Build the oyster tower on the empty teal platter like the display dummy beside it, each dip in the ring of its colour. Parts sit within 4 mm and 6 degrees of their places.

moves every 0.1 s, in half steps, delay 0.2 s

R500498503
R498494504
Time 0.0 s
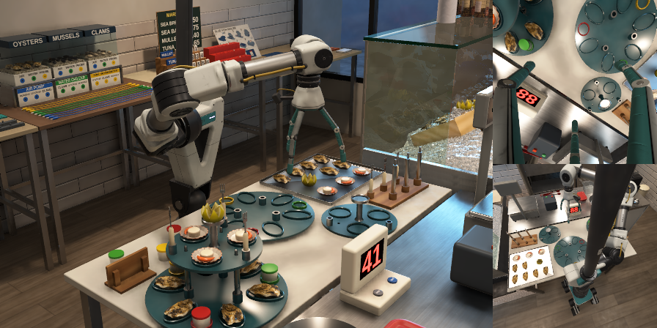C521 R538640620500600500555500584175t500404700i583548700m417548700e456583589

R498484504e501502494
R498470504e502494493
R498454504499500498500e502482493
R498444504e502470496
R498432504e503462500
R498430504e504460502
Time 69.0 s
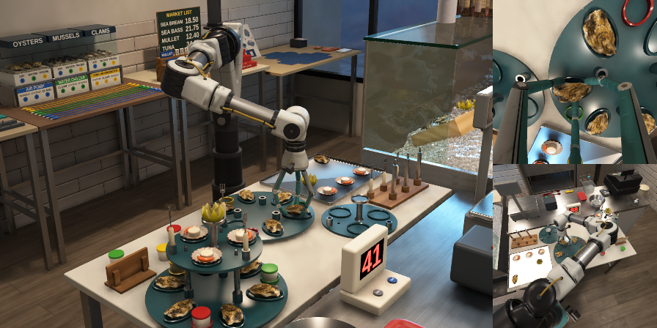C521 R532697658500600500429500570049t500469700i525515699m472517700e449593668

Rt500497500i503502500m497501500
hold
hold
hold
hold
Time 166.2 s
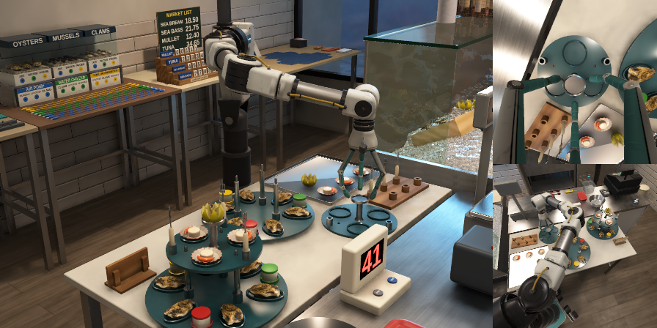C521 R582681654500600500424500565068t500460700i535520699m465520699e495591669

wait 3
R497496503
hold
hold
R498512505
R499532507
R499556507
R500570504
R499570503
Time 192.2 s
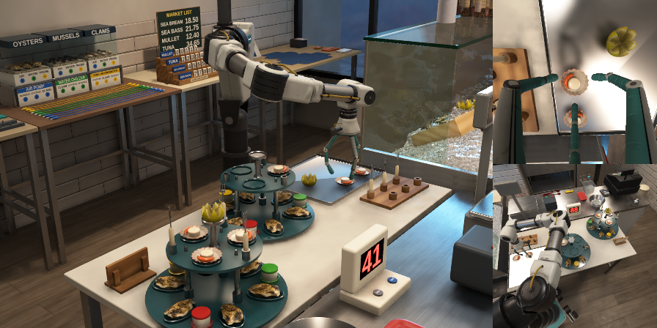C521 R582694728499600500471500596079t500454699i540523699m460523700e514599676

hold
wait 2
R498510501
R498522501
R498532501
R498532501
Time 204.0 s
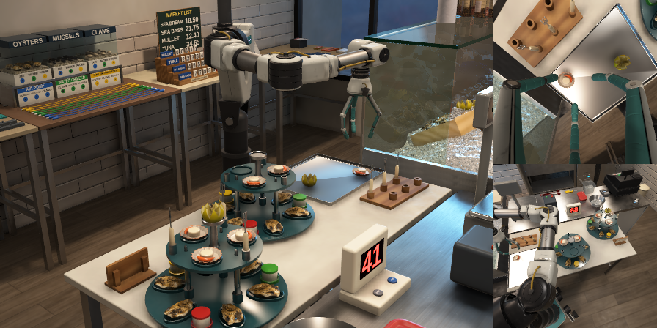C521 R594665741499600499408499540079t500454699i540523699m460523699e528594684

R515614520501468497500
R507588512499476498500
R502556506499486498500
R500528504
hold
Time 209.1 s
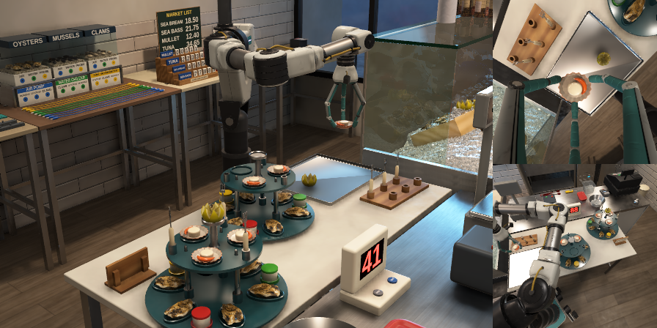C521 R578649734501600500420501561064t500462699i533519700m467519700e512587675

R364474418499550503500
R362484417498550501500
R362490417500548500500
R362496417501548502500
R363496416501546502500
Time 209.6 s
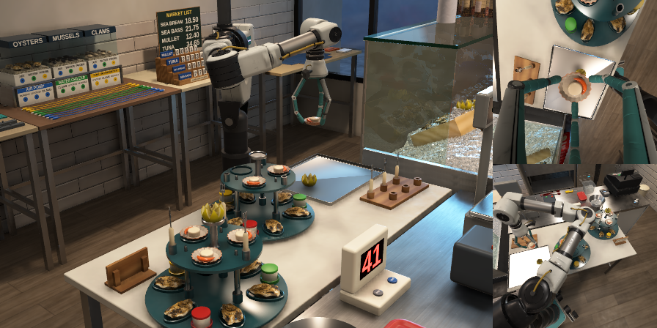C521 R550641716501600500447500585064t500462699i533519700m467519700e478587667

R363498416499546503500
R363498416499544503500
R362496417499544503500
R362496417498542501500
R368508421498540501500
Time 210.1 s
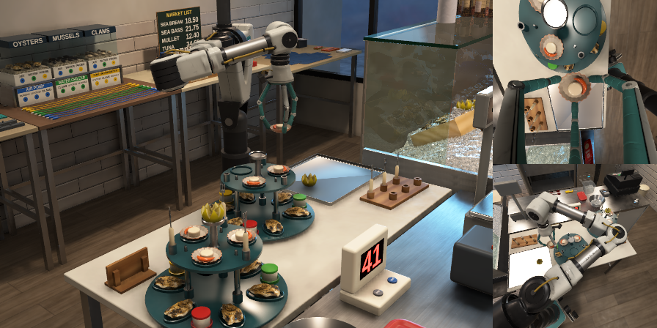C521 R521641696500600500479500598064t500462699i533519700m467519700e438588673

R376530426498536501500
R405562444499528503500
R445596466499518503500
R479606487
R497592499500502500500e488506512
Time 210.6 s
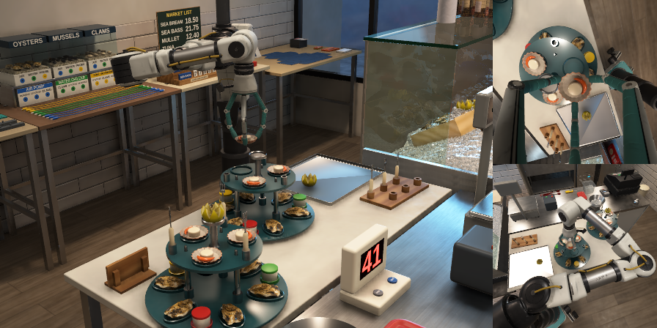C521 R494646679500600500507500600064t500462699i533519700m467519700e407588692

R501562502e493512505
Re495510504
hold
hold
hold
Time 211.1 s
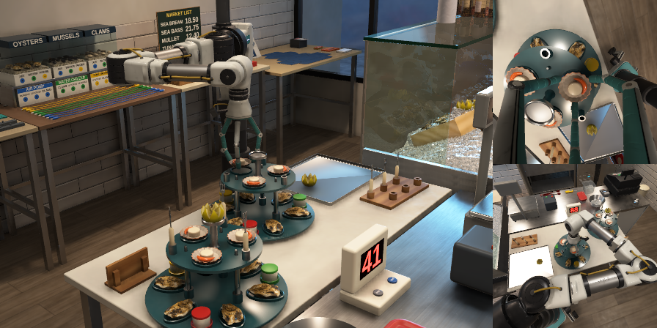C521 R491663678500600500511500599064t500462699i533519700m467519700e404589695

hold
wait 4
R503498503
R505498502
hold
hold
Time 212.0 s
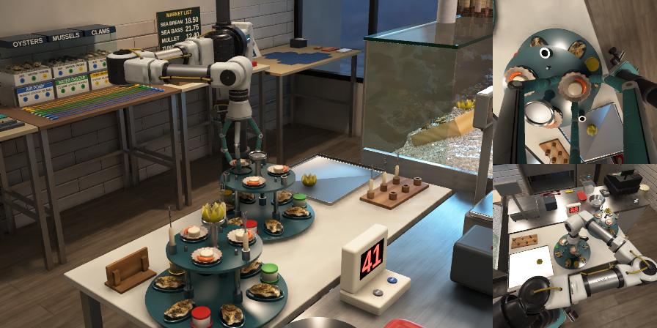C521 R491663678500600500511500599064t500462699i533519700m467519700e404589695

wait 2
R500504500500502500500
R502512499500504500500
R502518499
R503518501
R501514502498502501500
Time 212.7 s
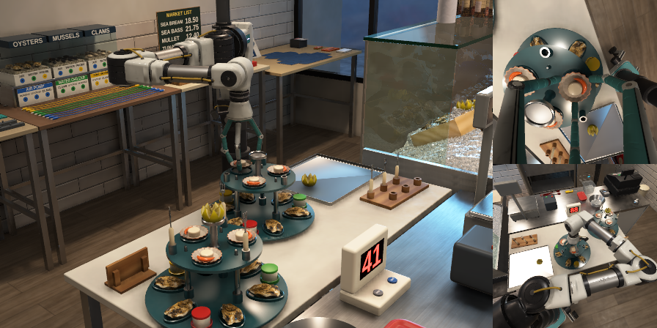C521 R491664677500600500512500599064t500462699i533519700m467519700e404589695

hold
hold
hold
Rt500501500i498498499
Ri499499500m501500500
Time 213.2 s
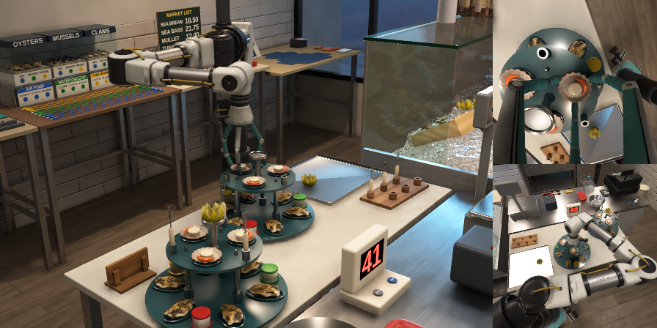C521 R491667677499600500513500599064t500462699i533519700m467519700e405589694

Rt500499500i501500500m499500500
Rt500499500i501501500m499501500
Rt500498500i502501500m498501500
Rt500497500i502502500m497501500
Rt500495500i504503500m495503500
hold
Rm498501500
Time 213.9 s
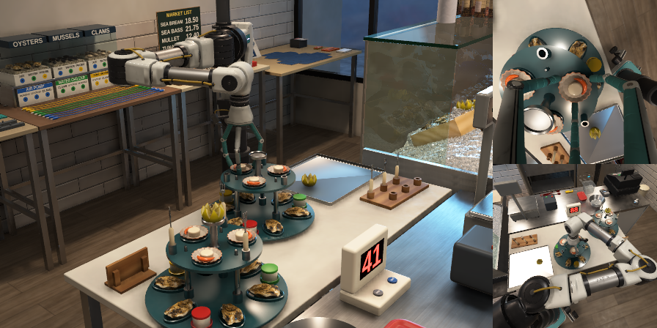C521 R491667677500600500513501599069t500459700i535520700m464520700e405589694

Rt500499500i501500500
R501494502
R501476502
R502452504
R502416504
R506390508e507500495
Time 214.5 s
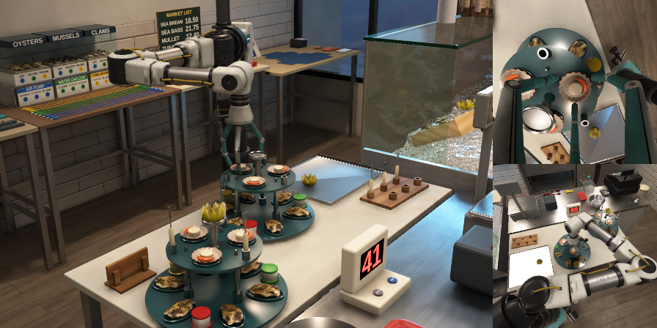C521 R491666677500600499513501599077t500455699i538522700m461522700e404589694

R529386527e526504474
R558402552500498500500e556502451
R590438577e585498428
R612470594500496500500
R623490603
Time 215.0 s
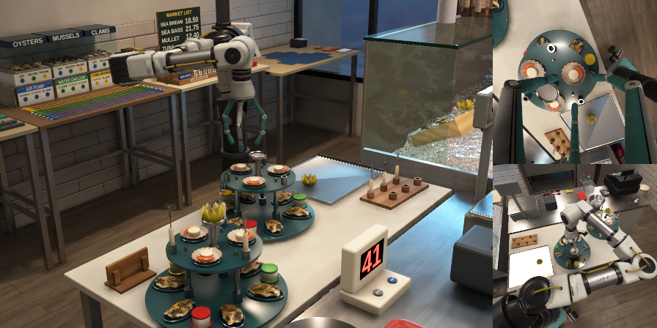C521 R495646680500600499513501599077t500455699i538522700m461522700e408588691

R624498607502496499500
R624504607502496499500
R622512607502496499500
R619532604502496499500
R613554600502496499500
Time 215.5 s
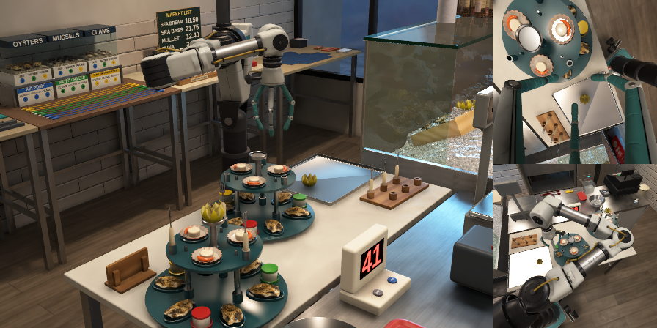C521 R520643701500600499511501599077t500455699i538522700m461522700e438587673

R598582590500496500500
R583606576499496498500e612524495
R562626561499496498500e583532502
R546638544501496497500e554538504
R528640532e535546507
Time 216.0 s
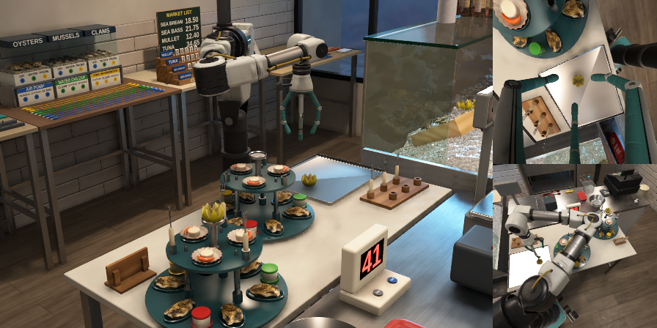C521 R543656720499600499508501600077t500455699i538522700m461522700e475592666

R517634519501496497500e518544506
R507608512
R502580506
R500544504
hold
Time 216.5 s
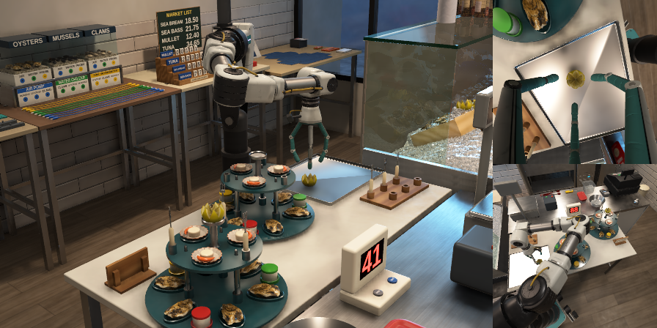C521 R550685727499600500505500600077t500455699i538522700m461522700e486600668

R499504503
hold
hold
hold
hold
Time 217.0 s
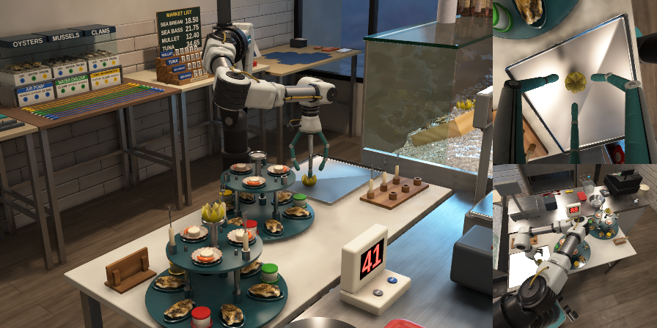C521 R550691727500600500505500600077t500455699i538522700m461522700e486602668

hold
hold
R497496503
R495496504
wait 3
R500516504t500503500i498499500m503499500
R499534507t500505500i496497500m505498500
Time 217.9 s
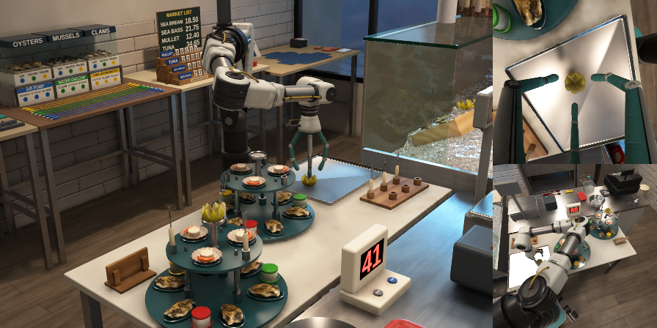C521 R550691727500600500505500600077t500455699i538522700m461522700e486602668

R499548507t500501500i499500500m501500500
R497548503t500503499i496498499m504497499
R499534503t500502500i498499500m502499500
Rt500503500i496498500m504498500
Rt500500501i500500501m500500501
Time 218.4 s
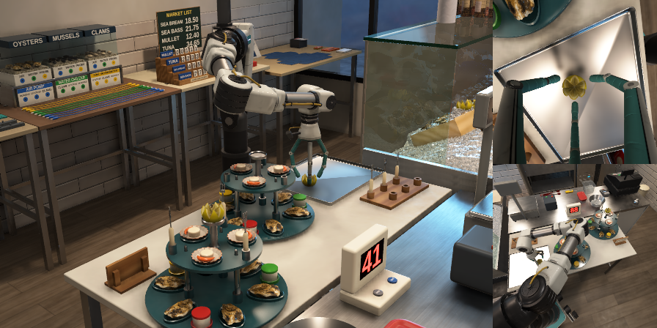C521 R550698727500600500505500600067t500460699i534520699m466520699e487605669

Ri501500500m499500500
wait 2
Rt500506500i495497500m506497500
Rt500512500i490494500m511494500
Rt500511500i490494500
Rt500504499i496498499m504498499
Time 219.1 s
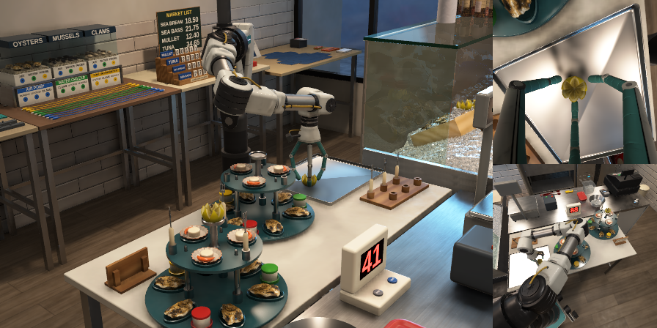C521 R550700727500600500505500600059t500464700i531518699m469518700e487606669

Rm503498499
hold
hold
hold
R499488503
R499470503
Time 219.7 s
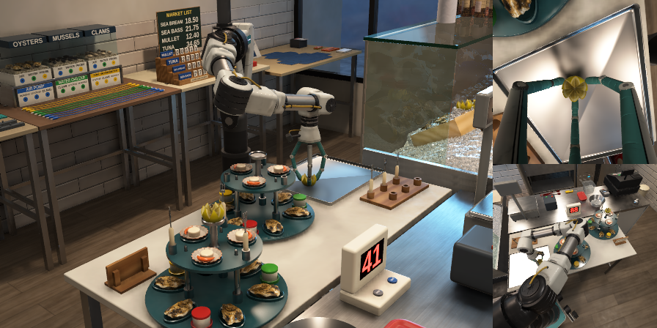C521 R550700727500600500505500600049t500469699i527516699m473516700e487606669

R498440501
R496408500
R494380496e475454491
R491362493e470448491
R485354485e462446492
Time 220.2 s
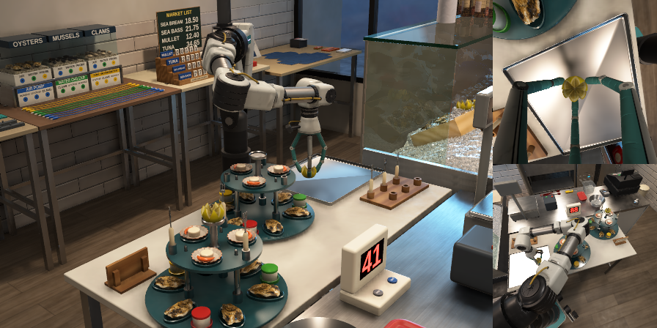C521 R549689727500600500505500600049t500469699i527516699m473516700e486603668

R477352477
R468356464
R458362450
R447378435
R436394418m502497499
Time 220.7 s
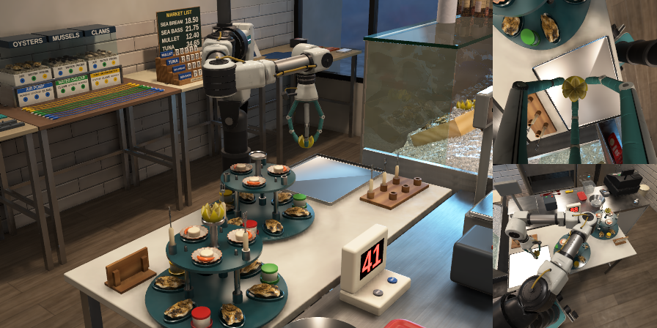C521 R546659722501600500505500600049t500469699i527516699m473516700e478593667

R426418405
R417442394
R410466388499500503500
R408482382
R408492382e368502546
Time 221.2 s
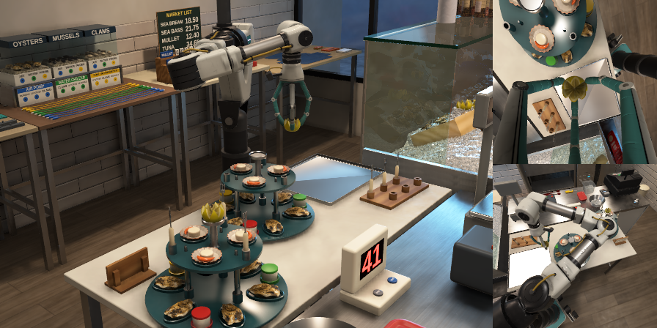C521 R531641702501600500505500600049t500469699i527516699m473515699e454588668

R410496381e378504550
R412500387e397508549
R418506395
R433516415
R455526443
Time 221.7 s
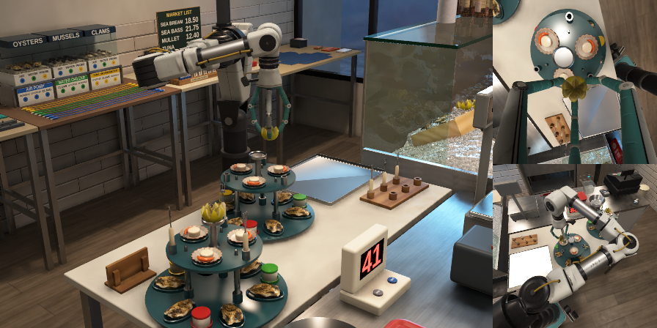C521 R512640676500600500505500600049t500469699i527516699m473515699e428588677

R477526471
R491516489
hold
Rm503499499
hold
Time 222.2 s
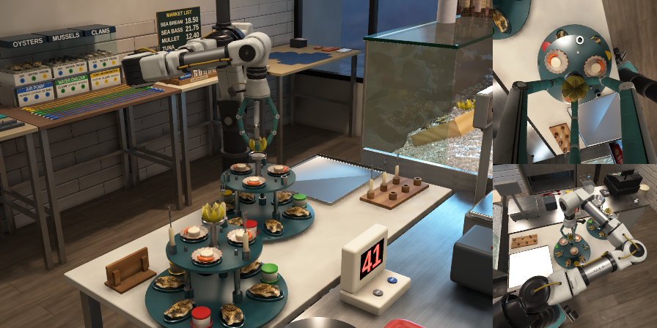C521 R505644666500600500505500600049t500469699i527516699m473515699e419588683

R500498504
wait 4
R502496504
hold
hold
R501506502500498500500
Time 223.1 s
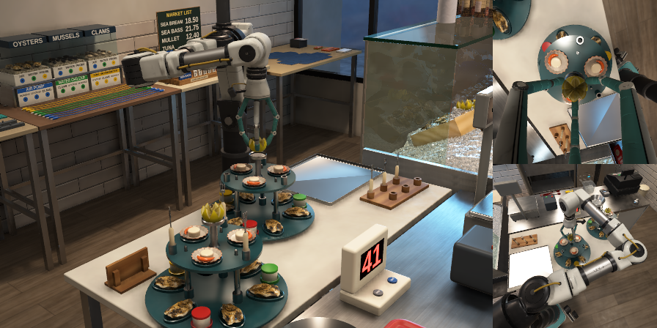C521 R505644666500600500505500600049t500469699i527516699m473516699e419588683

R498514501
R498520501500498500500
R499520503
hold
hold
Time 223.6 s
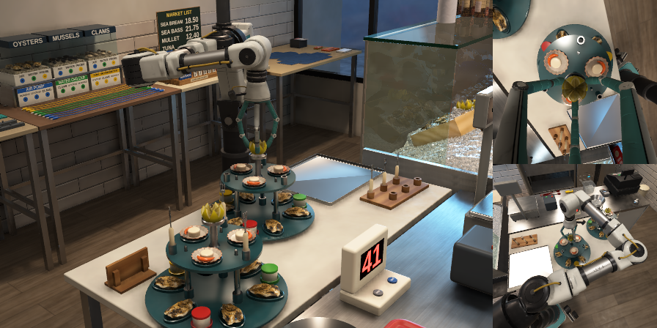C521 R505647666500600500504500600049t500469699i527516699m473516699e419587683

R499500503
hold
hold
hold
Rt500501500i499499500m501499500
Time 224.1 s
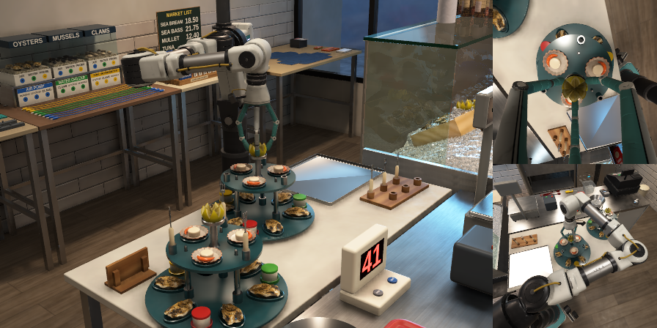C521 R505649666500600500504500600049t500469699i527516699m473516699e418587683

Rt500499500i500500501m500500501
Ri501501500m499501500
Rt500498500i501501500m499501500
Rt500498500i502501499m498501499
Rt500495500i504502500m496502500
hold
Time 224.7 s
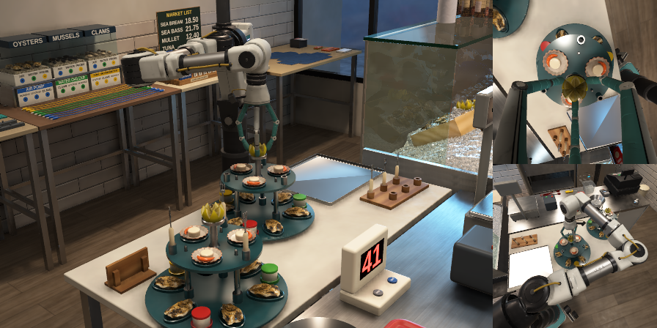C521 R505649666500600500504500600053t500467700i528516699m472517699e418587683

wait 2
Rm499500500
R502486504
R502466504
R511442506500494500500
R529422512500484500500e538504476
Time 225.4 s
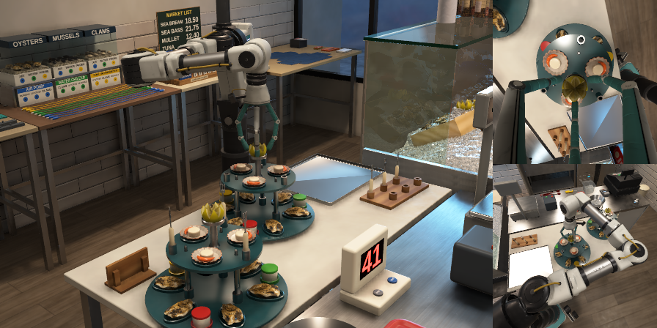C521 R505648666500600500504500600061t500463699i532518699m468518699e418587683

R565424521500468500500
R606448532500454500500
R636474541501442502500
R651492546501434502500
R654496547500428500500
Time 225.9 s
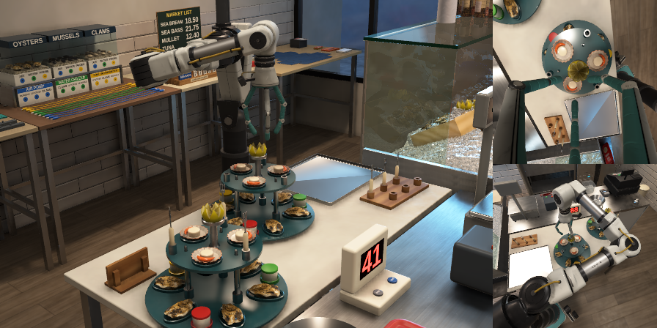C521 R514635668500600500488500599061t500463699i532518699m468518699e429587677

R654498547499426498500
R652500548499424498500
R652502548499424498500
R649506547499422498500
R649514547499422498500
